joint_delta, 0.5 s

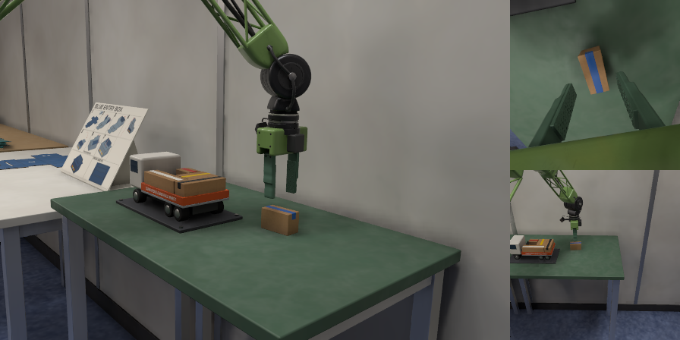R joints 5 43 97 0 40 55, 894 -71 82, 0 0 -100, 86 51 0, 60. Torso joints 645. Base. Camera 563 -960 313, 29 94 -19, 96 -29 3

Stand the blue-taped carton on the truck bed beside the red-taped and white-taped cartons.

R500520508500472500500
